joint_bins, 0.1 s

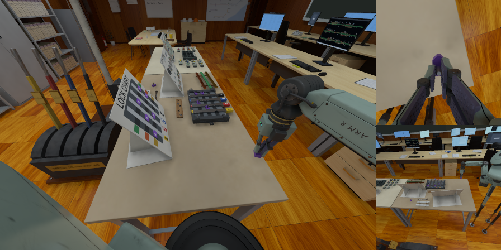R joints 76 109 -75 118 -65 94 33, 612 -85 118, -1 0 -100, 22 -98 0, 9. Torso joints 621. Base. Camera 230 37 515, 65 32 -68, 44 -90 0

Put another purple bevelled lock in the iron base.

111 129 123 114 127 128 126 0 128 128 128 128
